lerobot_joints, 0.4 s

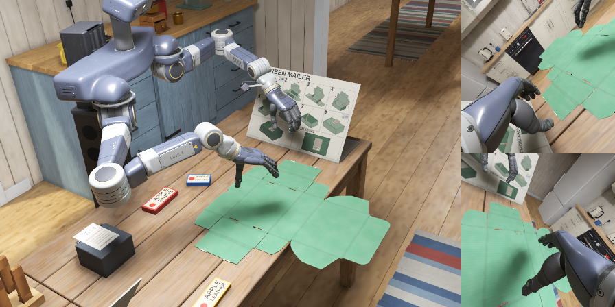R joints 65 78 -85 109 74 -54 9, 500 -173 138, 11 8 -99, 81 57 14, 96, tips 15 -12 123, 21 106 124, 4 106 125, -13 107 122, -28 104 102. L joints 59 93 -94 103 82 -41 14, 532 163 143, 12 -8 -99, -81 56 -14, 62, tips 23 -8 125, 21 -85 126, 4 -85 125, -13 -85 122, -26 -81 109. Torso joints 480. Base. Camera 799 -1385 959, -25 83 -50, 96 26 -6
{"right_j1.pos": 64.6, "right_j2.pos": 78.5, "right_j3.pos": -84.5, "right_j4.pos": 108.9, "right_j5.pos": 74.1, "right_j6.pos": -54.2, "right_j7.pos": 9.3, "right_grip.pos": 100, "right_thumb_x.pos": 15.0, "right_thumb_y.pos": -12.0, "right_thumb_z.pos": 123.1, "right_index_x.pos": 21.1, "right_index_y.pos": 105.7, "right_index_z.pos": 124.2, "right_middle_x.pos": 4.0, "right_middle_y.pos": 106.3, "right_middle_z.pos": 125.3, "right_ring_x.pos": -12.5, "right_ring_y.pos": 106.7, "right_ring_z.pos": 121.6, "right_little_x.pos": -28.1, "right_little_y.pos": 104.4, "right_little_z.pos": 102.2, "left_j1.pos": 58.7, "left_j2.pos": 92.8, "left_j3.pos": -93.9, "left_j4.pos": 102.6, "left_j5.pos": 81.7, "left_j6.pos": -41.3, "left_j7.pos": 13.9, "left_grip.pos": 64, "left_thumb_x.pos": 22.9, "left_thumb_y.pos": -8.3, "left_thumb_z.pos": 124.7, "left_index_x.pos": 20.9, "left_index_y.pos": -85.0, "left_index_z.pos": 125.5, "left_middle_x.pos": 3.6, "left_middle_y.pos": -84.9, "left_middle_z.pos": 125.5, "left_ring_x.pos": -12.6, "left_ring_y.pos": -85.5, "left_ring_z.pos": 122.0, "left_little_x.pos": -26.2, "left_little_y.pos": -80.5, "left_little_z.pos": 109.4, "t1.pos": 480.3, "forward.pos": 0.0, "left.pos": 0.0, "turn_left.pos": 0.0}

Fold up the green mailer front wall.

{"right_j1.pos": 64.7, "right_j2.pos": 78.5, "right_j3.pos": -84.5, "right_j4.pos": 108.9, "right_j5.pos": 74.1, "right_j6.pos": -54.2, "right_j7.pos": 9.3, "right_grip.pos": 100, "right_thumb_x.pos": 14.9, "right_thumb_y.pos": -12.0, "right_thumb_z.pos": 123.1, "right_index_x.pos": 21.1, "right_index_y.pos": 105.6, "right_index_z.pos": 124.2, "right_middle_x.pos": 3.9, "right_middle_y.pos": 106.3, "right_middle_z.pos": 125.3, "right_ring_x.pos": -12.6, "right_ring_y.pos": 106.7, "right_ring_z.pos": 121.6, "right_little_x.pos": -28.2, "right_little_y.pos": 104.3, "right_little_z.pos": 102.2, "left_j1.pos": 58.7, "left_j2.pos": 92.8, "left_j3.pos": -93.9, "left_j4.pos": 102.7, "left_j5.pos": 81.6, "left_j6.pos": -41.3, "left_j7.pos": 14.0, "left_grip.pos": 100, "left_thumb_x.pos": 45.8, "left_thumb_y.pos": 14.0, "left_thumb_z.pos": 119.5, "left_index_x.pos": 23.5, "left_index_y.pos": -108.7, "left_index_z.pos": 121.6, "left_middle_x.pos": 4.6, "left_middle_y.pos": -112.6, "left_middle_z.pos": 123.6, "left_ring_x.pos": -14.5, "left_ring_y.pos": -111.9, "left_ring_z.pos": 117.8, "left_little_x.pos": -31.8, "left_little_y.pos": -104.1, "left_little_z.pos": 102.0, "t1.pos": 480.3, "forward.pos": -0.1, "left.pos": -0.1, "turn_left.pos": 0.0}
